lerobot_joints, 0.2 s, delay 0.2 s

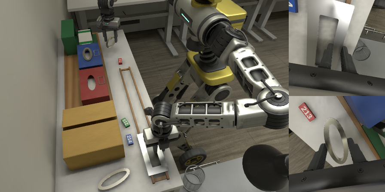R joints 104 61 -109 113 94 -82 -14, 406 -268 92, 0 -1 -100, 90 -43 1, 47. L joints 111 84 -127 113 85 -74 -62, 350 400 22, 0 0 -100, -100 2 0, 19. Torso joints 373. Base. Camera 505 737 711, -19 -65 -74, -96 28 0
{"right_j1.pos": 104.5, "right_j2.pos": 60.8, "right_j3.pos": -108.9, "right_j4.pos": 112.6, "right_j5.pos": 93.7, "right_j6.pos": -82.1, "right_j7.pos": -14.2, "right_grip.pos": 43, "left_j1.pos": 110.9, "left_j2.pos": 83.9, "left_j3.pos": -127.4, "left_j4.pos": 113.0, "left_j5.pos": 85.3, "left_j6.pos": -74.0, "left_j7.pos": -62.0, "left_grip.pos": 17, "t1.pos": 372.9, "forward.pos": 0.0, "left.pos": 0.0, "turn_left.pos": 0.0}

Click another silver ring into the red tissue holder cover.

{"right_j1.pos": 104.3, "right_j2.pos": 39.2, "right_j3.pos": -105.2, "right_j4.pos": 102.2, "right_j5.pos": 99.3, "right_j6.pos": -82.3, "right_j7.pos": -13.8, "right_grip.pos": 34, "left_j1.pos": 111.0, "left_j2.pos": 84.0, "left_j3.pos": -127.3, "left_j4.pos": 113.1, "left_j5.pos": 85.4, "left_j6.pos": -74.2, "left_j7.pos": -62.0, "left_grip.pos": 0, "t1.pos": 371.8, "forward.pos": 0.1, "left.pos": 0.1, "turn_left.pos": 0.0}
